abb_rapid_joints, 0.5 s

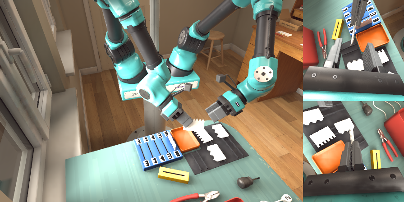R joints -18 35 134 -23 -31 136, 562 -30 152, 54 62 -57, 84 -34 43, 2. L joints -7 37 100 48 49 30, 578 57 185, -1 -82 -58, -85 31 -43, 44. Camera 1018 -279 676, -74 18 -64, 24 97 -1
T_ROB_R: MoveAbsJ [-17.7,34.8,133.7,-23.0,-30.7,135.5], vmax, fine, tool0;
T_ROB_R: g_MoveTo 1.7;
T_ROB_L: MoveAbsJ [-7.2,37.3,100.1,48.1,49.5,30.3], vmax, fine, tool0;
T_ROB_L: g_MoveTo 44.4;

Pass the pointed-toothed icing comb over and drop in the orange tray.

T_ROB_R: MoveAbsJ [-25.5,39.5,134.6,11.6,-41.5,125.5], vmax, fine, tool0;
T_ROB_R: g_MoveTo 0.0;
T_ROB_L: MoveAbsJ [1.6,31.2,103.2,43.4,55.9,27.7], vmax, fine, tool0;
T_ROB_L: g_MoveTo 94.0;
